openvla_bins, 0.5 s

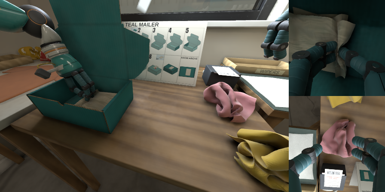R 314 -94 209, 0 82 57, -99 -7 9, 50, tips 0 -34 146, 12 33 146, -12 33 147. L -213 0 374, 32 83 46, -90 12 41, 1, tips 0 11 146, 12 -7 146, -12 -7 146. Base. Head 0 35. Camera 246, 0 -82 -57

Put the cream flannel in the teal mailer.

128 128 128 128 128 128 103 128 128 128 128 128 128 128 128 128 124 129 130 129 126 131 0 128 128 128 128 128 128 128 128 128 128 128 128 128 128
